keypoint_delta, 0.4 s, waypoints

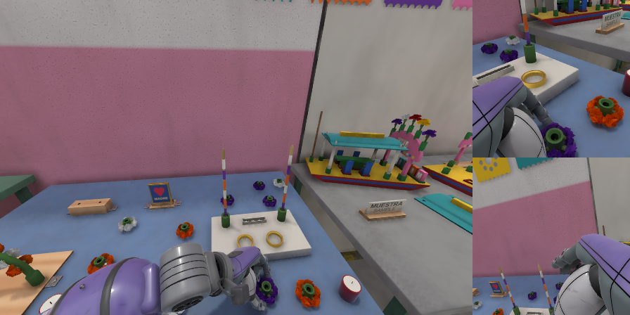R 344 40 136, -77 63 9, -5 -21 98, 96, tips 15 -12 123, 21 106 124, 4 106 125, -13 107 122. L 64 427 213, 47 87 -16, -35 2 -94, 29, tips 15 -16 124, 15 -77 126, 7 -43 74, -10 -40 66. Base. Head -6 26. Camera 449, 0 43 90, 100 0 0

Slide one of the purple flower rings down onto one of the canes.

Rt500500500 L500490501506499516494500484t501492500i501508499m500500495r500500495 B500500500 E500500
